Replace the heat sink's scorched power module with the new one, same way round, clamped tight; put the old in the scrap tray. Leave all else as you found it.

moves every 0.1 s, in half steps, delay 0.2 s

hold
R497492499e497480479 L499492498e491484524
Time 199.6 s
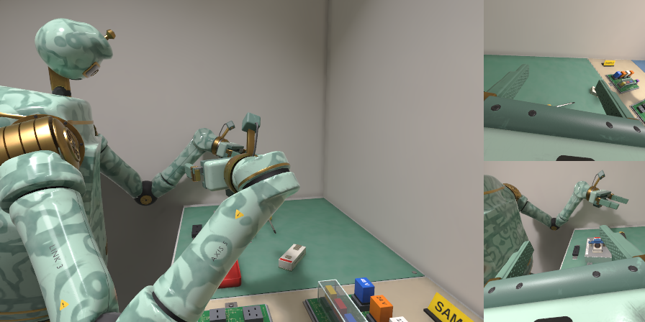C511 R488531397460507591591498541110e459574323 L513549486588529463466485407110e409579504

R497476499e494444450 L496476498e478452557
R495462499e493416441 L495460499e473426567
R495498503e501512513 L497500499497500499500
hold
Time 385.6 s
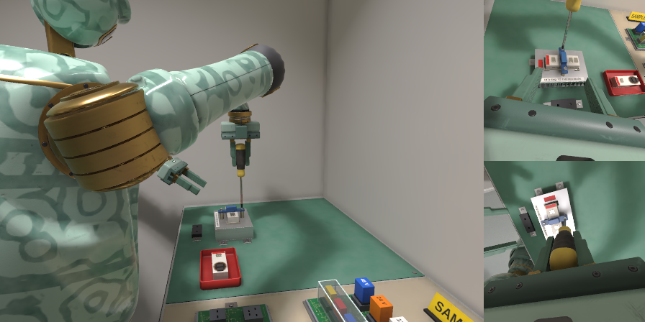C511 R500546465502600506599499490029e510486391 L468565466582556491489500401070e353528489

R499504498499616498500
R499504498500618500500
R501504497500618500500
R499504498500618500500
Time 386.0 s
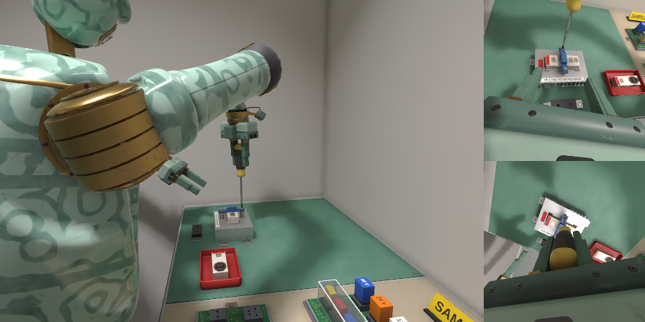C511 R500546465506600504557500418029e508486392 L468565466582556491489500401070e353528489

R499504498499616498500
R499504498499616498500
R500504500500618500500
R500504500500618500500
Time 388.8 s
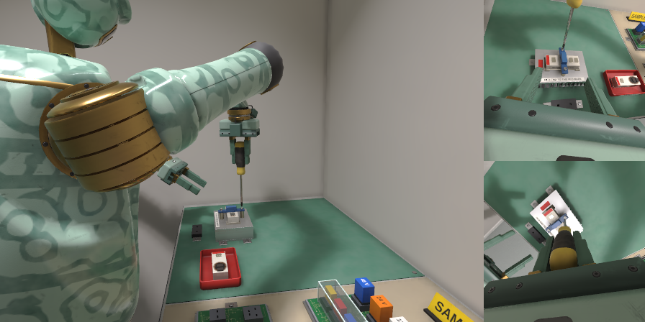C511 R500544465501600506600499493029e510486391 L468565466582556491489500401070e353528489

R497500499501384502500
R499500498501384502500
R499498498500384500500
R499498498500384500500
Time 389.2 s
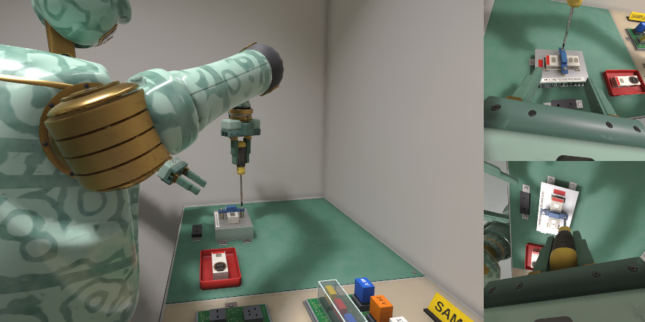C511 R500544465497600504562499579029e509487391 L468565466582556491489500401070e353528489

R499498498500382500500
R499500498501392502500
R499508498501432502500
R499516498500482500500
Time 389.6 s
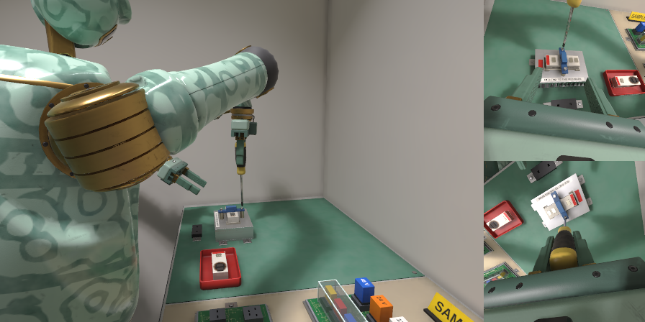C511 R499544465496600499481500598029e506487393 L468565466582556491489500401070e353528489

R500512500499544498500
R502504499499592498500
R502504499499612498500
R502504499499618498500
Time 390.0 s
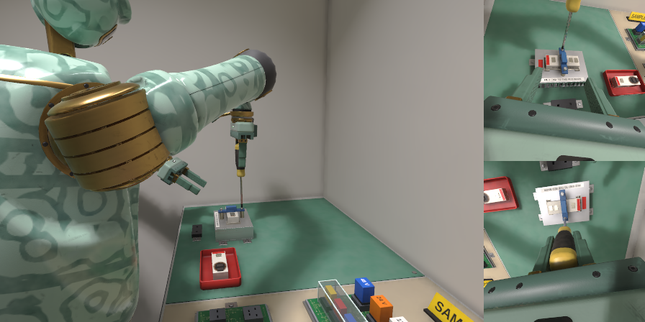C511 R499546465496600500494500600029e508488393 L468565466582556491489500401070e353528489

R502504499499618498500
R502504499499618498500
R502504499499616498500
R502504499499616498500
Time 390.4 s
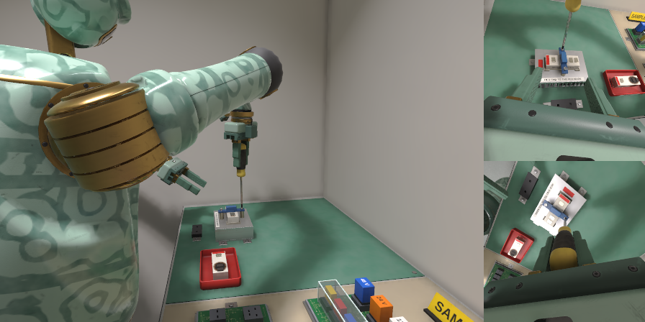C511 R500546465497600505572499569029e510487391 L468565466582556491489500401070e353528489

R502504499499618498500
R502504499499618498500
R502504499499618498500
R502504499499618498500
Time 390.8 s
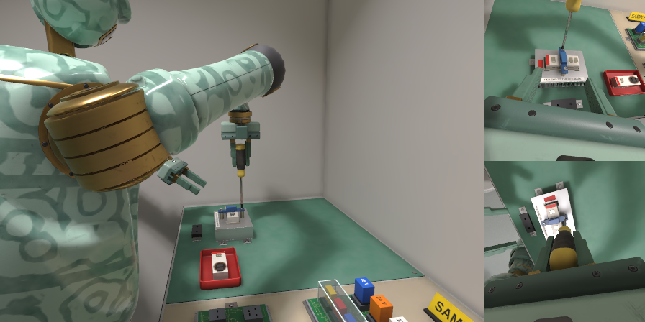C511 R500546465501600507599499490029e510486391 L468565466582556491489500401070e353528489

R502504499499616498500
R500504500499618498500
R499504498499618498500
R501504497499618498500
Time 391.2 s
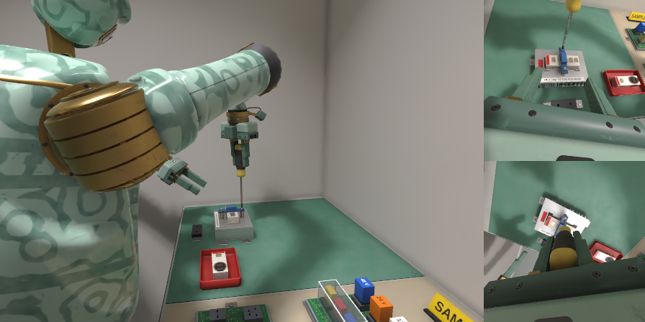C511 R500546465506600504556500417029e508486392 L468565466582556491489500401070e353528489

R501504497500618500500
R501504497500616500500
R499504498499618498500
R500504500499618498500e493516509
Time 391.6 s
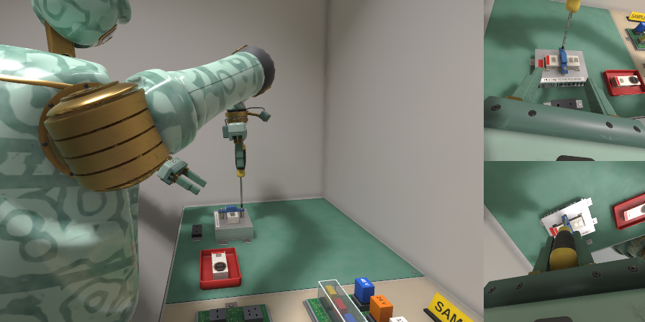C511 R500546465506600500473501404029e505487394 L468565466582556491489500401070e353528489

R500504500499616498500
R500502500502608499500
R500494500502570499500
R500486500502518499500
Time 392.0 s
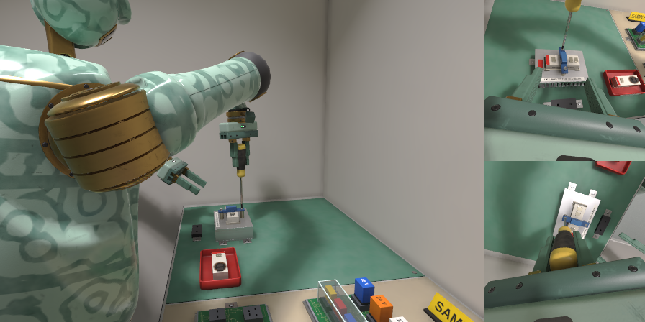C511 R500546465503600495406502466029e504489396 L468565466582556491489500401070e353528489

R500486500502458499500
R499494498500410500500
R502498499500388500500
R502498499500384500500
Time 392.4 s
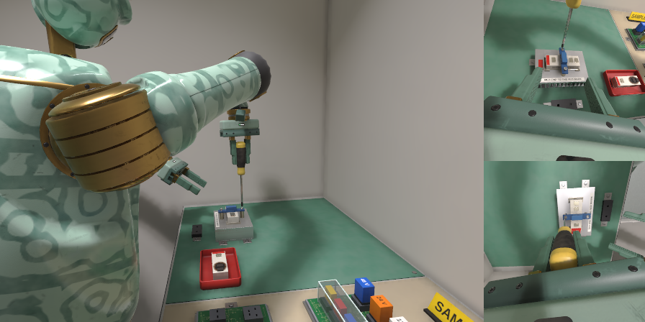C511 R500544465505600496416502445029e504488395 L468565466582556491489500401070e353528489

R500498500500384500500
R500498500501386502500
R499498498501386502500
R499498498500384500500
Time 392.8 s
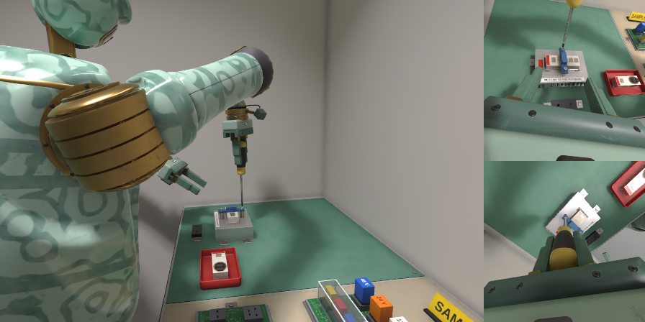C511 R500544465507600500478502403029e506486393 L468565466582556491489500401070e353528489

R498498501500384500500
R498498501500386500500
R500498500501386502500
R499498498501384502500
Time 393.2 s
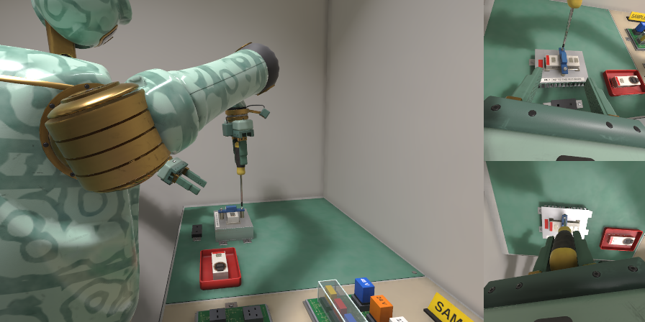C511 R500544465506600504560500420029e508486392 L468565466582556491489500401070e353528489

R499500498501384502500
R499500498500386500500
R499498498500386500500
R499498498500384500500
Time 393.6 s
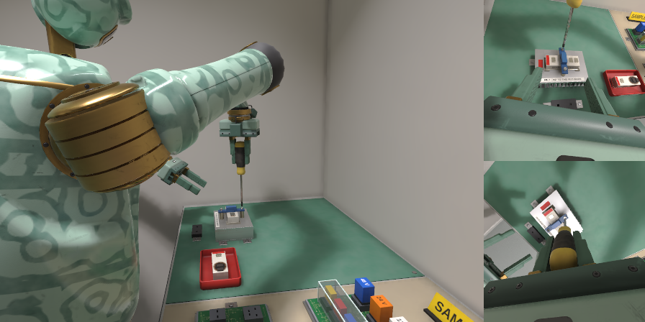C511 R500545465501600506600499494029e510486390 L468565466582556491489500401070e353528489

R499498498501384502500
R497500499501386502500
R497500499500386500500
R499498498500384500500
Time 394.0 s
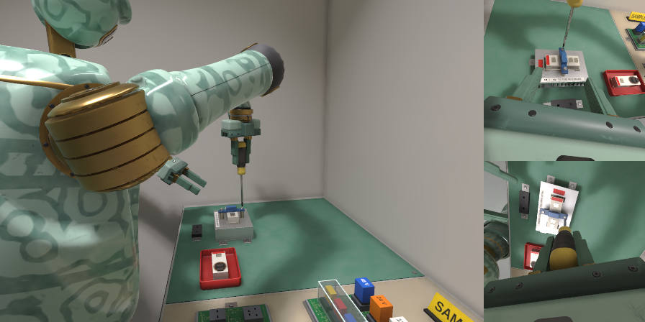C511 R500544465497600505569499572029e510487391 L468565466582556491489500401070e353528489

R499498498500384500500
R501498497500392500500
R500498500500432500500
R500498500500476500500
